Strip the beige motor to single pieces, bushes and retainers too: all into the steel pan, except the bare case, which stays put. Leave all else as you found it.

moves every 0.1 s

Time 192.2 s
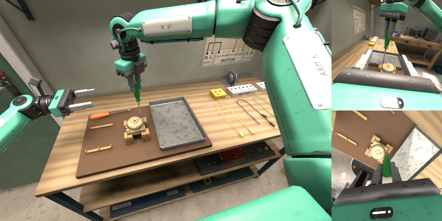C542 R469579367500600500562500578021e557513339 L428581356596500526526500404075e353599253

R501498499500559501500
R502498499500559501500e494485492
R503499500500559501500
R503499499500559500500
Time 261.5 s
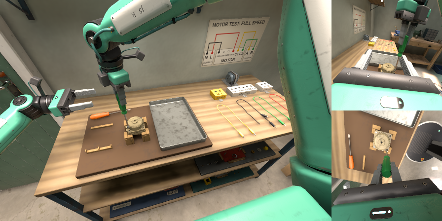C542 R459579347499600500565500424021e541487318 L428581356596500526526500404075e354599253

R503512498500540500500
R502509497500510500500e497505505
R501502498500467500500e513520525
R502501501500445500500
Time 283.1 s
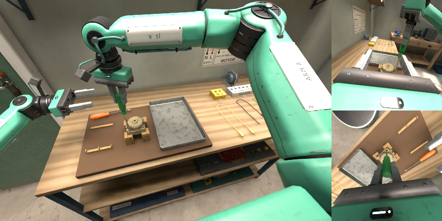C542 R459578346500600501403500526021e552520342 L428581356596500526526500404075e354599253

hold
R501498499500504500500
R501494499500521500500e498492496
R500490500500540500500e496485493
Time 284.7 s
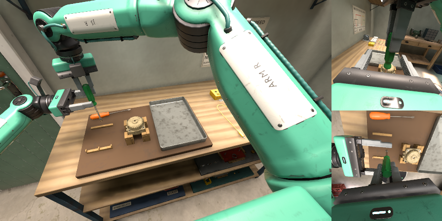C542 R427575356500600499591500542021e517510327 L428581356596500526526500404075e354599253

R496499501500530501500
R500499500
hold
hold
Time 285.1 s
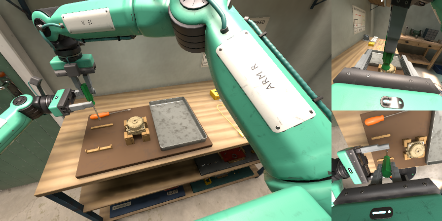C542 R426575356499600499597501526021e515510325 L428581356596500526526500404075e354598253

L501499499500500500460
L501499499500500500460
L501499499500500500460
L501499499500500501460
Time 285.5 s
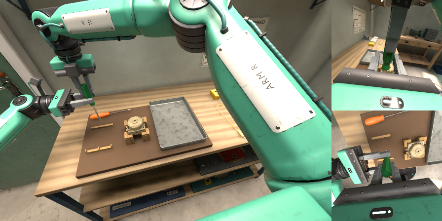C542 R426575356499600500597501526021e515510325 L428581356597499526526500403026e354599253

L502499499500500501466
hold
R502499497500500499519
hold
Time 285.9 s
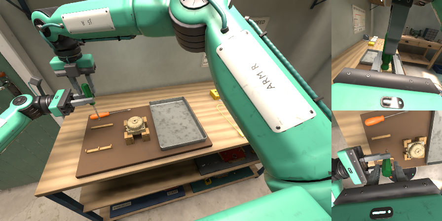C542 R426575356500600500597500526040e515510325 L428581356597500526526500403024e354598253

hold
L501498499
R501498499
R501491499
R502482499
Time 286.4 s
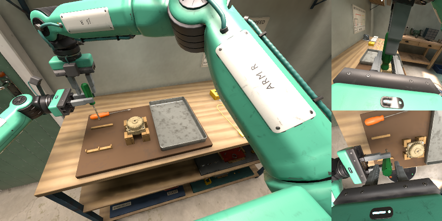C542 R426573356500600500597500526040e514509325 L428581356596500526526500404024e354598253

R502469499
R505460499
R519467503e512485497 L502501498502502502500
R536483509500501500500e529485505 L503505497503504505500e506505507
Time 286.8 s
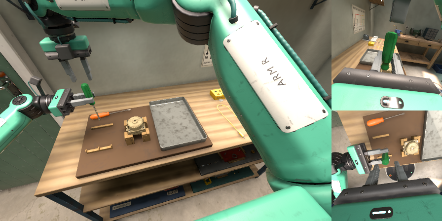C542 R429560356500600500596500526040e517504323 L428581356597501525525501403024e354598254

R545500512500504500500e537490511 L504510496505508509500e509506512
R544513512500509500500e537496512 L505515494508512513500e508501516
R538527510500515500500e531500511 L504516492510514516500
R533537508499519500500e525503510 L503518491510514517500
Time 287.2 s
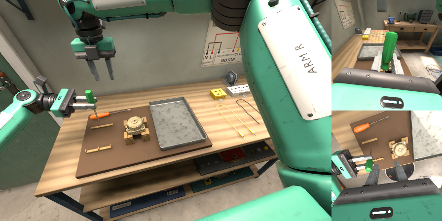C542 R446565361500600500599500513040e533500327 L429587354598516511508515401024e356598259

R531541507499521500500e520505510 L502518491510515518500
R531542507500522500500e518507510 L502519492510515518500
R531542508500522500500 L503519493510515518500
R531542508500522500488 L503519493510515517500
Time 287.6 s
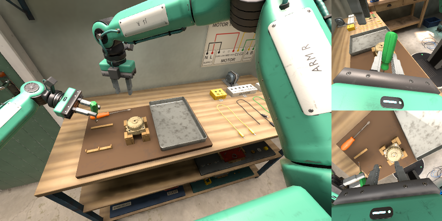C542 R459584365500600500598500481040e542502331 L429596350591541494481528406024e358593266

R529542507500521500500e515514512 L502519493510515517500
R525542505500518500500e514521516 L501519492510515518500
R517541503500512500500e509526517 L501518493510514518500
R509539502500506500500e505530517 L500518494510514517500
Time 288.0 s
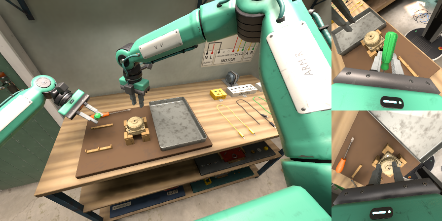C542 R469602367500600500590500457028e548509336 L429605348575564483453532417024e359589271

R504529500e501525513 L500518494511515517500
R502519500e498516508 L499518494511515517500
R501508499e497508504 L500517494510515518500
Re497504502 L499517495510515518500
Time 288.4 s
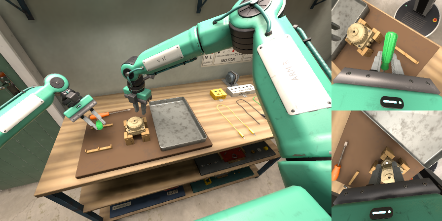C542 R470612368500600500589500455028e549515339 L429613345552583480429528436024e361585275

L499517496510515517500
L499517496510514517500
L499516496510514517500
L499516496510514517500
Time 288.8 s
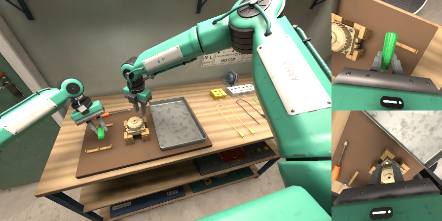C542 R470612368500600500589500455028e549515339 L428621344524596484411516457024e362583278

L499513497509513515500
L499510498507511513500
L500507498505508509500
L500505498503505505500
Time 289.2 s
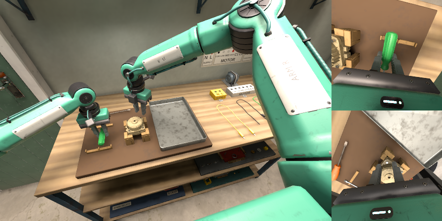C542 R470612368500600500589500455028e549515339 L427626343504600492404502473024e363582280

hold
hold
hold
R501505499500501500489 L501505500
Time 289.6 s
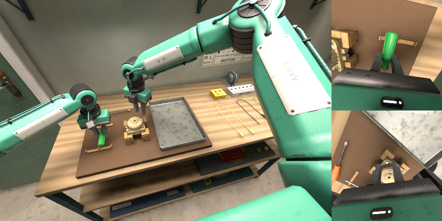C542 R470612368500600500589500455028e549515339 L427627343502600493403500475024e363582279

R501511499500502500500 L501513500499499501500
R501516499 L501521500498499501500
R501516500501501500500e499517507 L500523501498499500500
R501514500e502519508 L500517501
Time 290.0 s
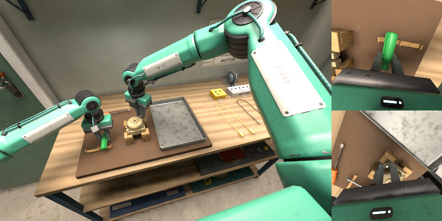C542 R470619368500600500589500453017e548519341 L427636344502600491404499474024e365585280

R501510499e502517507 L501510500
R501504499 L501503499
hold
hold
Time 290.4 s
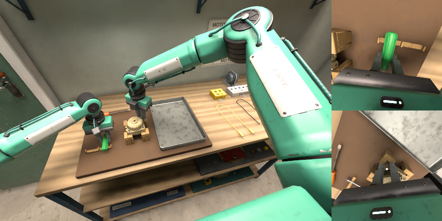C542 R470621368500600500588500453017e549523343 L427637344502600491404499474024e365587279

R500499499500500500489 L500500499500500500521
hold
hold
R501499499
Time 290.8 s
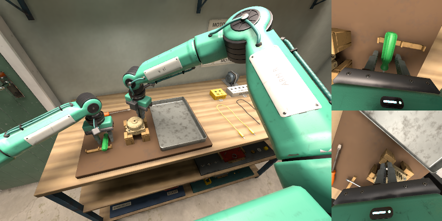C542 R470621368500600500588500453006e549523343 L426638344502600491404500474045e365587279

L501497499
R501497499 L501493499
R501496499 L501487499
R501494499 L501477499
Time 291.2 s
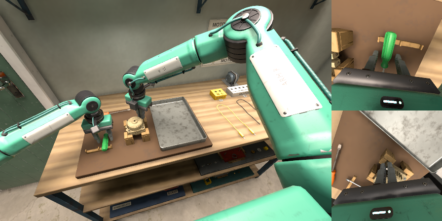C542 R470620367501600500588500453006e549523342 L427634344502600491404499474045e364586279

R501493499 L501471499
L501475499e500487505
L501483499
L501492499
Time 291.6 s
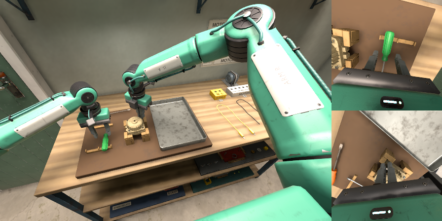C542 R470619368500600500588500453006e549522342 L427625344502600491404500473045e364581281

hold
hold
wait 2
R502491500 L497495498501500501540
R505485504 L492491496501500501540
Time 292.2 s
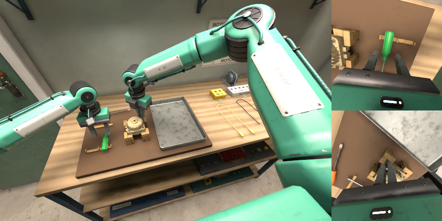C542 R470618368500600500588500453006e550521342 L426624343502600491404499474053e363580280

R515490516 L485484493502500500540
R526501529 L479480491503500500523
R534508538 L475477491504500501500
R536511540500500501500 L475476490504500501500
